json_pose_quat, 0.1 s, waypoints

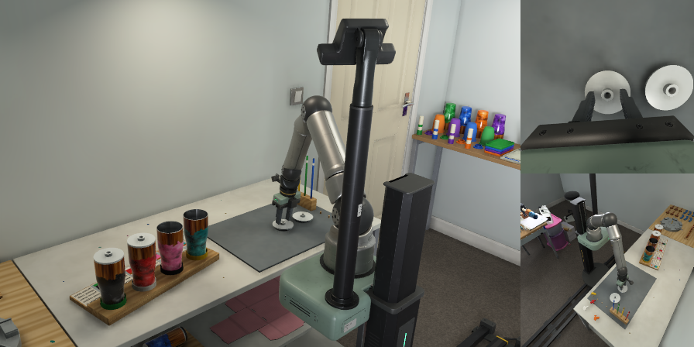R 549 -222 45, 14 1 -99, 0 -100 0, 43. Base. Camera -766 1060 986, 70 -61 -38, -65 -76 2
{"arm": {"position": [0.549, -0.222, 0.045], "rotation": [0.003, -0.998, -0.002, -0.070], "gripper": 0.043}, "base": [0.000, 0.000, 0.000]}

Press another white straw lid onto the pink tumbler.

{"arm": {"position": [0.550, -0.222, 0.037], "rotation": [0.002, -0.997, -0.001, -0.071]}, "base": [0.000, 0.001, 0.000]}
